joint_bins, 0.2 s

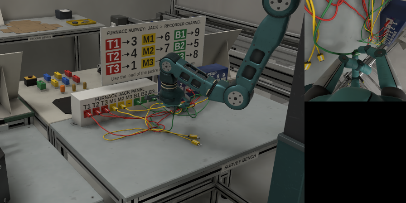R joints -32 10 103 -6 -110 97, 436 86 98, 32 -63 -71, 23 -67 70, 25, tips 0 30 107, 15 8 151, -14 8 150. Torso joints 783. Base. Camera -703 1017 730, 76 -53 -39, -56 -82 3

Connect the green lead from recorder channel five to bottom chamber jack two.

133 123 132 129 132 72 19 128 128 128 128 128 128 128 128 128 128 128 128 128
